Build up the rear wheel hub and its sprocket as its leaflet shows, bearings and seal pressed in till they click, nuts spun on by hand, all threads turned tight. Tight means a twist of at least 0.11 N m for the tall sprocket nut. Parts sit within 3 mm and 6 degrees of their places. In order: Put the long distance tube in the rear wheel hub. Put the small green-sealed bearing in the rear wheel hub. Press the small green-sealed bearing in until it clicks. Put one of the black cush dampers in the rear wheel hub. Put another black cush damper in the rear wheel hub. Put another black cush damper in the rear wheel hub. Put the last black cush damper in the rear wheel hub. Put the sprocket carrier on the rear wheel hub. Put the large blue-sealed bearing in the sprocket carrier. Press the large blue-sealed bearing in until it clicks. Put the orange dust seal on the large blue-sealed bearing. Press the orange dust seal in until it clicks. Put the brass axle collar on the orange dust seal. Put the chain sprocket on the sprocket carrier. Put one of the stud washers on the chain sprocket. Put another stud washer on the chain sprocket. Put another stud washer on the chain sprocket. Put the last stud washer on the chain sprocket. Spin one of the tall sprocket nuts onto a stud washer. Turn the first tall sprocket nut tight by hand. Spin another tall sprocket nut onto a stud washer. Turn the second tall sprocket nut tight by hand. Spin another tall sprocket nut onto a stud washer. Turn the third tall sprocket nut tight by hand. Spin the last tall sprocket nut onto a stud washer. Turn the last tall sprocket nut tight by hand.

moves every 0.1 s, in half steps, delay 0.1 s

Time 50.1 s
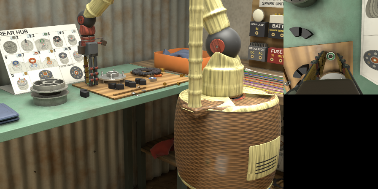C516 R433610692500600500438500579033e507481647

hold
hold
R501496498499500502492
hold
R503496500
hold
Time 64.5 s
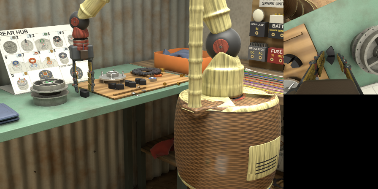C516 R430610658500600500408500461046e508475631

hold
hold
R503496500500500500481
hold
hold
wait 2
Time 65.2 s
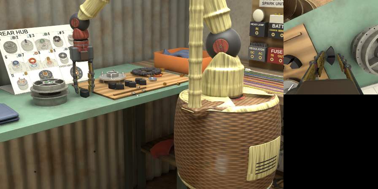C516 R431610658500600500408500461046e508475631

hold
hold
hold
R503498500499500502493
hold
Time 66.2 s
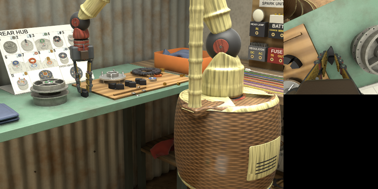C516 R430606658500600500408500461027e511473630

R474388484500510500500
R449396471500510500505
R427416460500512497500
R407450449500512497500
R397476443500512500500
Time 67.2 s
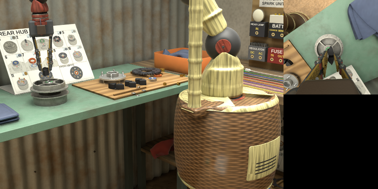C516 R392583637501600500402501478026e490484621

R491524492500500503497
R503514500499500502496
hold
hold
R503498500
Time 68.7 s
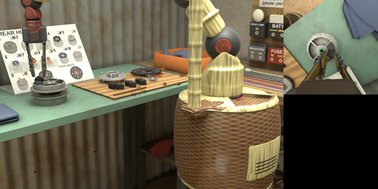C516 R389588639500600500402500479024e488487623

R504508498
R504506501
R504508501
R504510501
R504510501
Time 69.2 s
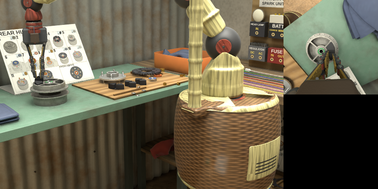C516 R389590639500600500402500479014e488487623

hold
hold
hold
hold
hold
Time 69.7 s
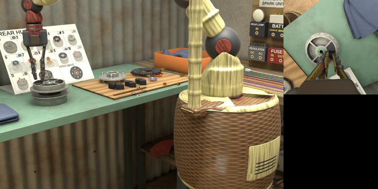C516 R389591639500600500402500479014e488487623

R501500498
R501506496
R502508494
R502508494
R503506497
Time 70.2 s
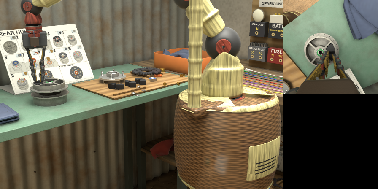C516 R388593639500600500402500479014e487488623

R504506498
hold
hold
hold
R503494500
R509488502500502500529
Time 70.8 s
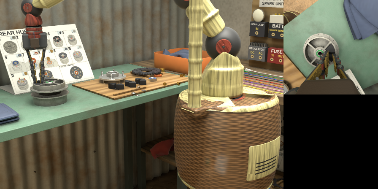C516 R388593638500600500402500479014e487488623

R528476513500512500500
R556468526500524500500
R586472543500546500500
R606484551500566500500
R615492556500582500500
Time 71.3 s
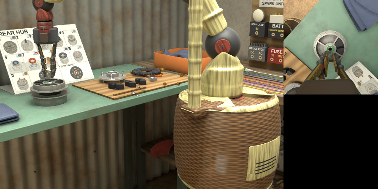C516 R404589646499600500400499510023e499478625

R615496556501590498500
R615496556500594497500
R613496555500596497500
R615496556501598498500
R615498556501598498500
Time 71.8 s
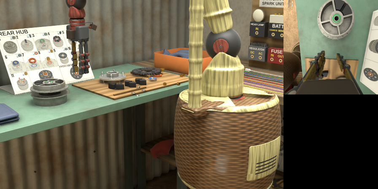C516 R433589661499600500441499581043e519467629

R616500557500596497500
R615506556500592497500
R603528552501584498500
R586548543501574498500
R558564527500554497500
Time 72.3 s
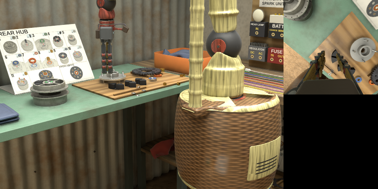C516 R460595674499600500516501599043e533462631

R530562514500532497500
R512540505503514497500
hold
hold
R504496498500500500500
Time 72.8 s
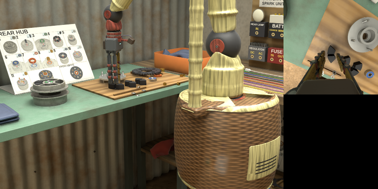C516 R464604676500600500531500595043e530465634

hold
R502508501
R502516501
R503518500
R502510501
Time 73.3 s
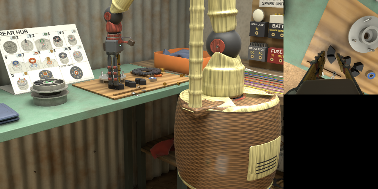C516 R464607676501600500531500595043e529466635

R503502500
R503498500
R503498500499502502480
hold
R503496500
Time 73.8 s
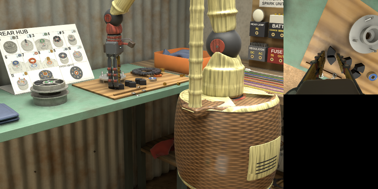C516 R464608676500600499532501595043e528467636

hold
hold
hold
hold
hold
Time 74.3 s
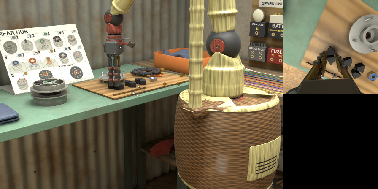C516 R464608676500600499532501595029e528467636

hold
hold
hold
hold
R500464497502496501495
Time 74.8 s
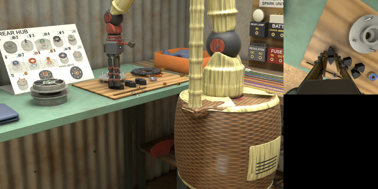C516 R464608676500600499532500595026e528467636

R495428493502492501500
R478398482500488500500
R461396465498484499500
R434418448498480499500
R414448431500476500500
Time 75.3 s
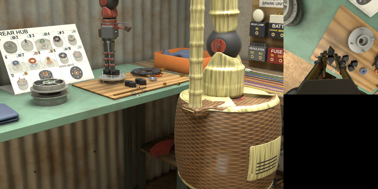C516 R456586670500600500520500598025e534461628

R403476422500476500500
R400490420499474502500
R402498418497474500507
R400496420499474502500
R400496417499476502500
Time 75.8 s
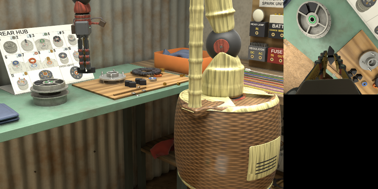C516 R429583650501600501498499600024e518466624

R402498418497478503500
R403502419497480503500
R408506426500480503500
R425514437500486503500
R447520454499492502500
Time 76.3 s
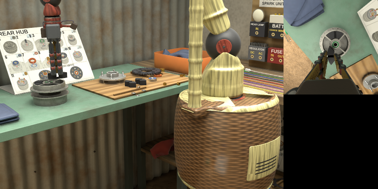C516 R405585630501600501481499598025e501475618

R474514475497496503500
hold
hold
R504496501
hold
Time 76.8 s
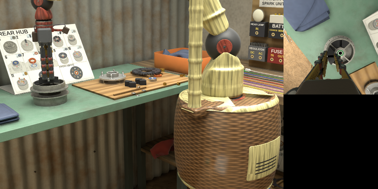C516 R401587627499600500479500598025e498477617

R502498501501496498500
R502496501502494501500
R502496501498496509500
R503498500496498515500
R504500501497500513500
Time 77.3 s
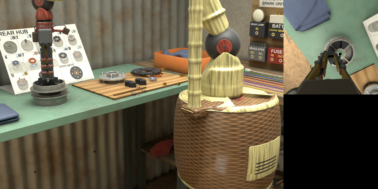C516 R401588628495600499476500597025e500476618

R506502499498500509500
R504504498499500504500
R503504500
R504502501
R507498501
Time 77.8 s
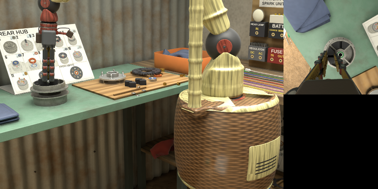C516 R401589628491600498476500597025e502475618

R508498499
R510498501
hold
R506498502500500497500
R504500501502500491500
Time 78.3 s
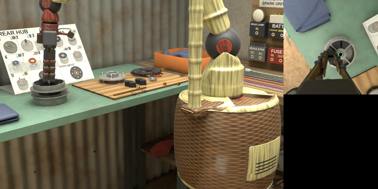C516 R402589628491600498476500597024e503475618

R502500501505500488500
R500500500505500488500
R498502499503500490500
R500504500502500494500
R503508500
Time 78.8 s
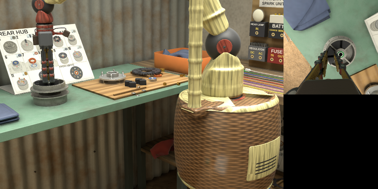C516 R401591628500600500476500597024e497479617

R503506500
R503504500
R503502500
hold
hold
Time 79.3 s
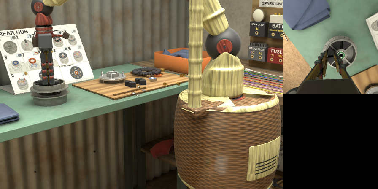C516 R401593628500600500476500597024e496479617

hold
hold
hold
R504496501
hold
hold
R506496499500500500511
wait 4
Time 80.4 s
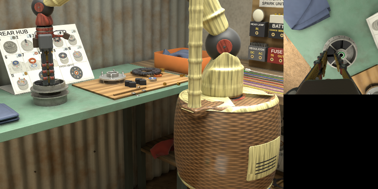C516 R401593628500600500477500597034e497479617

hold
hold
hold
R526482519500504500511
R552472538500510500500
R578472557500522500500
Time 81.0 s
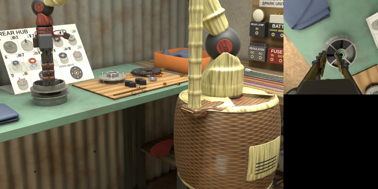C516 R404591630500600500478500598035e501476619

R594484568500530500500
R599492575500536500500
R601496576501540498500
R601496576501542498500
R604496576501542498500
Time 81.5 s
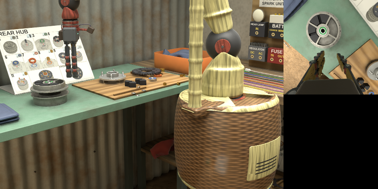C516 R428589648499600500508500600046e518466625

R605496577501544498500
R605496577501546498500
R602496577501546498500
R601496576501544498500
R602500577501542498500
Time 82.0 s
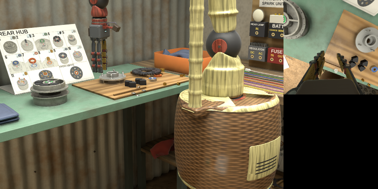C516 R455589668499600500546501589046e534461629

R601508576501540498500
R593528570501536498500
R579548558501532496500
R553562539503524497500
R527562520501516498500
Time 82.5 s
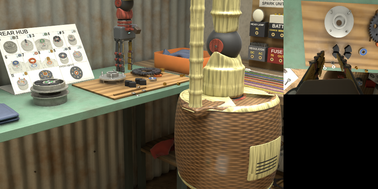C516 R478596685499600499572501569046e540462634

R511538506
R503512503
hold
hold
R500508500501496498500
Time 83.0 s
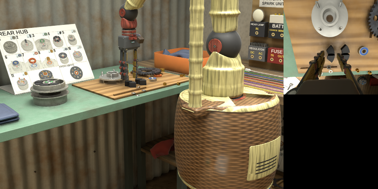C516 R479603687500600500575501566046e538463637

R500518500500494500500
R500520500500496500500
R503512500
R503504500
hold
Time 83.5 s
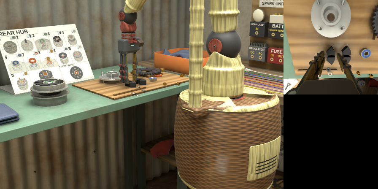C516 R479607687500600500574500568046e536465638

hold
R503496500500500500481
hold
hold
hold
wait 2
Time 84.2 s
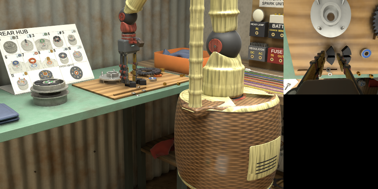C516 R479607687500600500574500568038e536465638

hold
hold
R501498498500500500494
hold
hold
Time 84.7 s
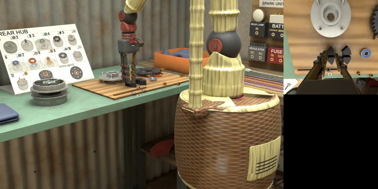C516 R479607687500600500574500568029e536465638

R503498500502500501506
hold
hold
R503498500500500500508
hold
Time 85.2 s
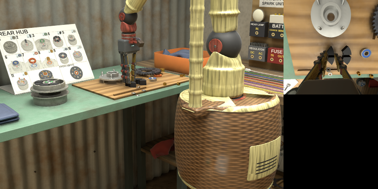C516 R479607687500600500574500568027e536465638

hold
hold
hold
R503498500500500500504
hold
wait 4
